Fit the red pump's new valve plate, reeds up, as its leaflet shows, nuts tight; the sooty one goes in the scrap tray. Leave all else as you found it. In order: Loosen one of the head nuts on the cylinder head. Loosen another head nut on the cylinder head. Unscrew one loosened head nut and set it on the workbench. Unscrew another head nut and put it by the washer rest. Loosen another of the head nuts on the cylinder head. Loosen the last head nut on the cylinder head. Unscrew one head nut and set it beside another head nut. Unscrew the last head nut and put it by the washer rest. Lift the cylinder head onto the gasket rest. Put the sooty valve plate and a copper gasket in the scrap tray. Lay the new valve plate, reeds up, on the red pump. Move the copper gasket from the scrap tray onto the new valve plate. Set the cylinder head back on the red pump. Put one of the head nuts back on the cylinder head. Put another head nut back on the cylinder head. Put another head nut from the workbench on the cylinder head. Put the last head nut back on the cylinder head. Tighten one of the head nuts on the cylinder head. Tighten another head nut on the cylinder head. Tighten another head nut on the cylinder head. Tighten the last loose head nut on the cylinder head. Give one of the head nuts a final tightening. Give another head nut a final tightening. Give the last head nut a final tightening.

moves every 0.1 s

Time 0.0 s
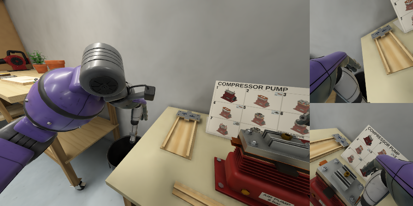C525 R588536291500600500521500598096t515488623i521606624m504606625r487607622e620543233 L487555325500600500479500402096t515512623i521394624m504394625r487393622e419548303 E512524

hold
R500498500 L500497500
R500492499e499492499 L500491500e500493499
R500484499e499484498 L500484499e500485497
R500477499501500500500e498478498 L500477499501500500500e501479496
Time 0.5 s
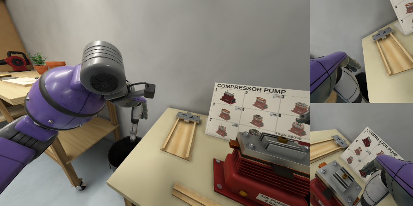C525 R588535292500600500521500598096t515488623i521606624m504606625r487607622e620544234 L487554326500600500479500402096t515512623i521394624m504394625r487393622e419549304 E512524

R499473500e498476501 L500474499e502478497
R500472500e497475502 L500473500e503477498
R500474500e498476501 L500475501e502478498
R500478500e498479500 L500478500e501480498
R500480500e499480499 L500479500e501481498
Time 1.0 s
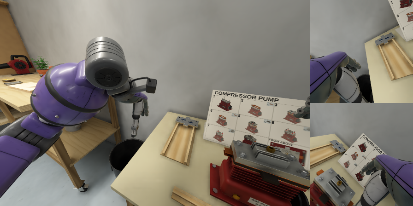C525 R588533294500600501521499598096t515488623i521606624m504606625r487607622e619542237 L488552329500600501479501402096t515512623i521394624m504394625r487393622e421549305 E512524

R500483500e499482499 L500482500e501483497
R500480500e498480499 L500480500e501481497
R500477501e498478499 L500478500e501479497
R500478501e499477499 L500478501e501479497
R500484501e499481497 L500484501e500483497
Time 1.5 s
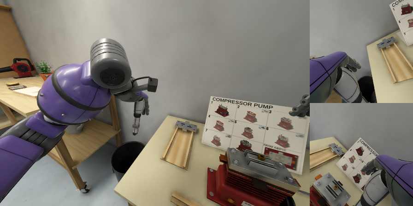C525 R589533297500600501521499598096t515488623i521606624m504606625r487607622e619543239 L488553331500600501479500402096t515512623i521394624m504394625r488393622e422550306 E512524

R500490500499500500500e500487496 L500490500499500500500e499488496
R501497500 L500497500
hold
hold
hold
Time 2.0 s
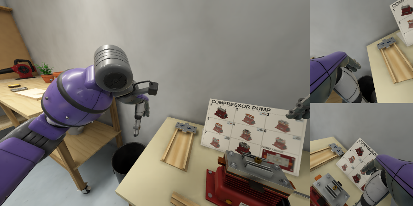C525 R589536298500600500521500598096t515488623i521606624m504606625r487607622e619543238 L488555332500600500479500402096t515512623i521394624m504394625r487393622e422550306 E512524

R499499500
R498502499500499500500 L497499499500501500500
R493508497500497500500e504499489 L491500496500502500500e485494495
R487516494501494500500e507497477 L481500491501504500500e469488487
R480524490501491500500e508497469 L470499485501507500500e452482476
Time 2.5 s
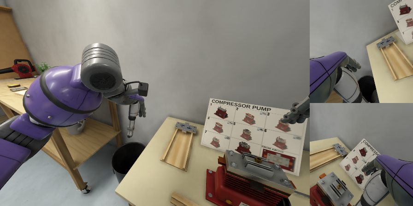C525 R585540296500600500515499599096t515488623i521606624m504606625r487607622e620542234 L483555329500600501475500403096t515512623i521394624m504394625r488393622e415548303 E512524

R475530488500488500500e507501470 L462499480500510500500e444482465
R474532488500488501500 L458500479499511500500e447490459
R478528490500489501500 L458500480499510500500e451497455
R484521492500492501500 L460501480500510500500e455495450
R490512495500495500500 L467500483500508500500e464493454
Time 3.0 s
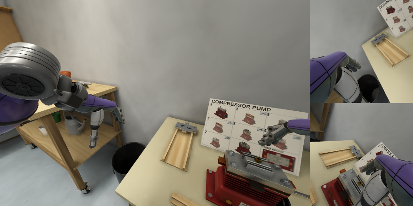C525 R574554291500600501497499600096t515488623i521606624m504606625r487607622e623543222 L462555319500600501457501410096t515512623i521394624m504394625r487393622e389542282 E512524

R496505498 L477500489499505500500e477496467
L487500495499503500500e488498481
Le494498491
L499500500
hold
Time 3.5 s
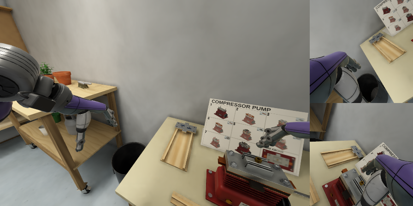C525 R574555291500600500496500600096t515488623i521606624m504606625r487607622e623544221 L457555317500600500454500411096t515512623i521394624m504394625r487393622e382540272 E512524

hold
B500499499
B501495494
B502488486
B502480478
B502474471
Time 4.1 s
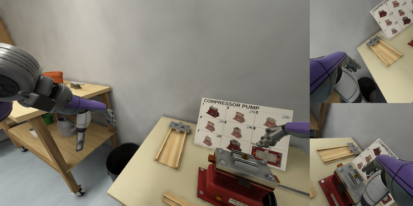C525 R574555291500600500496500600096t515488623i521606624m504606625r487607622e621544222 L457555317500600500454500411096t515512623i521394624m504394625r487393622e380540271 E512524

B503469466
B503466462
B503466462
B503467462
B503469466
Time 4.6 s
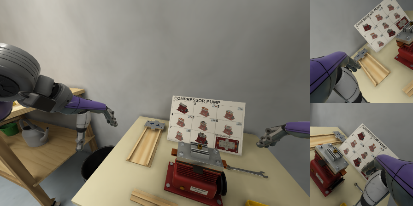C525 R574555291500600501496499600096t515488623i521606624m504606625r487607622e621544223 L457555317500600500454500411096t515512623i521394624m504394625r488393622e380540271 E512524

B503473470
B503478475
B502485482
B501492491
hold
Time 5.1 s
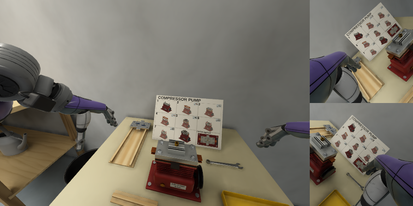C525 R574555291500600501496499600096t515488623i521606624m504606625r487607622e622544221 L457555317500600500454500411096t515512623i521394624m504394625r488393622e382540272 E512524

hold
hold
hold
hold
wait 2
E498503
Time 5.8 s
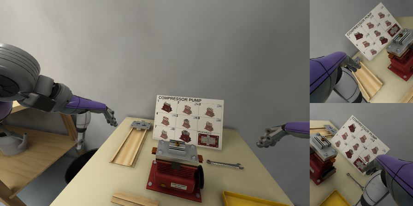C525 R574555291500600500496500600096t515488623i521606624m504606625r487607622e623544221 L457555317500600500454500411096t515512623i521394624m504394625r487393622e382540272 E512524

E490521
E476549
E463576
E457587
E463574
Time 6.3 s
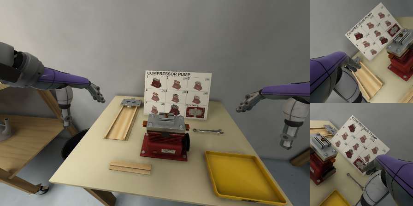C539 R566550301500600500483500599096t515488623i521606624m504606625r487607622e623539238 L446550312500600500465500406096t515512623i521394624m504394625r488393622e378536258 E505539

hold
hold
hold
hold
hold
hold
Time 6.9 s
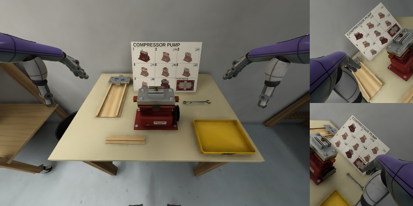C548 R560547308500600500475500597096t515488623i521606624m504606625r487607622e622536250 L440547309500600500473500404096t515512623i521394624m504394625r487393622e376533250 E500548

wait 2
Li499500500m500513500r500505501
Li497500500m500539491r500528499
Li495500500m501557468r501560478
Li495500500m502547453r502559452
Lm502524459r504536447
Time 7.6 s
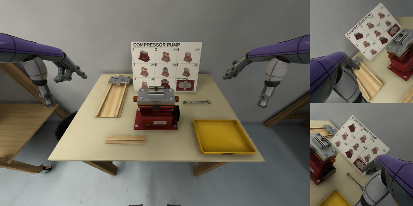C548 R560547308500600500475500597096t515488623i521606624m504606625r487607622e622536250 L440547309500600500473500404073t515512623i516395624m505454588r490457589e376533250 E500548

Lr502508469
Lr500501490
Lr500500496
hold
Ri499500500m500491500r500498500
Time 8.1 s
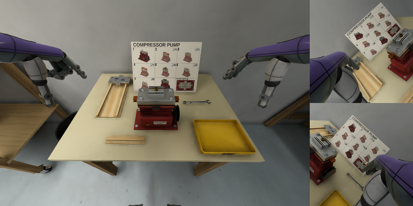C548 R560547308500600500475500597096t515488623i521606624m504606625r487607622e622536250 L440547309500600500473500404072t515512623i515395624m506456575r490460567e376533250 E500548

Ri497500500m500470494r500475500
Ri495500500m501447474r501445484
Ri495500500m502448453r502440459
Rm502469456r502460446
Rm501490474r502488463
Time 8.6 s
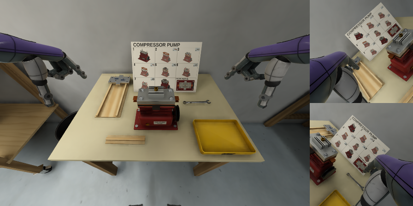C548 R560547308500600500475500597072t515488623i515605624m506544578r489540576e622536250 L440547309500600500473500404072t515512623i515395624m506456575r490460566e376533250 E500548

Rr501498483
Rr500500495
Ri500498501m500500499 Li500502501
R496502502t500506502i500488502 L505502503t500494502i500512502
R489504505499501502500t500511502i500483502 L512504508499499498500t500489502i500517502
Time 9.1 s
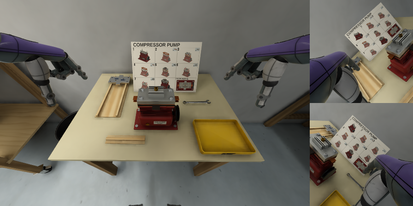C548 R559548308500600501475499597065t515490624i515598626m506544574r490540566e622536251 L441548310500600500473500404066t515510624i515402626m506456575r490460566e377533251 E500548

R479508511498502503500t500511501 L523508517498498497500t500489501
R469512516497503505500t500511500i500490500 L534512525498497495500t500489500i500510500
R462515519497504506500t500509499i500490499 L541515530498496494500t500491499i500510499
R458516519497504506500t500510500i500490500 L544515531497496494500t500490500i500510500
R457516520498504506500t500512500i500489500 L545515532497496494500t500488500i500511500
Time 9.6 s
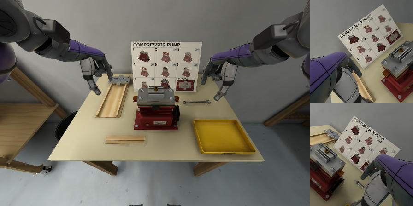C548 R540554317490599495481503598039t515507624i515579625m506544574r490540566e611544269 L461554324510599495479497402039t515493624i515420625m506456575r490460566e388541273 E500548

R457516520498504507500t500512500i500488500 L544516532498496494500t500488500i500512500
R459517519497504507500t500510500i500488500 L543516531498496494500t500490500i500512500
R463516517497504506500t500509500i500487500 L541515529498496494500t500491500i500513500e531509526
R473517513499503504500t500509500i500494500 L532516522499497495500t500491500i500506500
R486517507t500510500i500494500 L519518513t500490500i500506500
